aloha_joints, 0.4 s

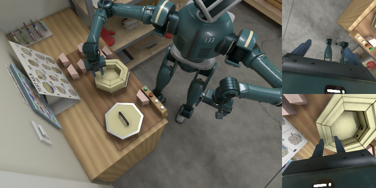R joints 77 80 -77 103 -91 88 -26, 410 -430 948, 3 3 -100, -75 66 0, 34. L joints 105 53 -85 118 -74 101 -113, 380 201 1075, 0 0 -100, 0 -100 0, 110. Torso joints 394. Base. Camera 831 69 1872, -41 -21 -89, -48 88 2
[1.832, 0.920, -1.483, 2.052, -1.290, 1.756, -1.976, 1.00, 1.341, 1.403, -1.352, 1.797, -1.592, 1.536, -0.455, 0.31, 0.394, 0.000, 0.000, 0.000]

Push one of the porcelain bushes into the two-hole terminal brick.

[1.829, 0.922, -1.485, 2.055, -1.294, 1.752, -1.975, 1.00, 1.355, 1.420, -1.365, 1.942, -1.507, 1.409, -0.532, 0.31, 0.395, 0.000, 0.000, 0.000]
